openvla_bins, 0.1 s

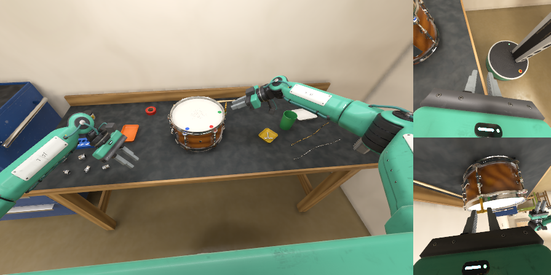R 132 -154 811, -79 23 57, -24 74 -63, 24. L -283 93 657, 62 64 45, -30 73 -62, 24. Camera 1498, 0 -66 -75

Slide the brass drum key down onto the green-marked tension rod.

138 122 118 128 128 128 56 128 128 128 128 128 128 55
